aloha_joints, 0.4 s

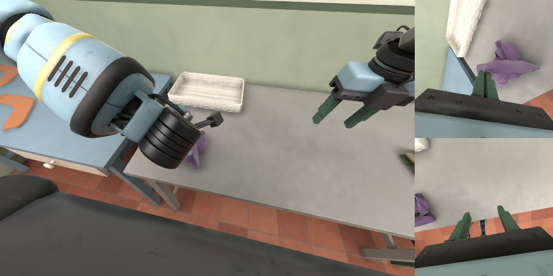R joints 129 47 -78 108 99 -104 62, 486 -227 249, 9 0 -100, 0 -100 0, 60. L joints 148 25 -117 137 62 -91 43, 453 146 169, 68 24 -69, -65 -24 -72, 4. Torso joints 383. Base. Head 12 52. Camera 197 16 478, 60 13 -79, 21 -98 0
[2.582, 0.432, -2.046, 2.398, 1.084, -1.597, 0.754, 0.03, 2.252, 0.825, -1.360, 1.887, 1.721, -1.816, 1.083, 0.55, 0.383, 0.000, 0.000, 0.000, 0.208, 0.908]

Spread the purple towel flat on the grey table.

[2.660, 0.471, -1.923, 2.304, 1.171, -1.565, 0.523, 0.00, 2.251, 0.824, -1.361, 1.887, 1.720, -1.815, 1.083, 0.55, 0.383, 0.000, 0.000, 0.000, 0.206, 0.908]
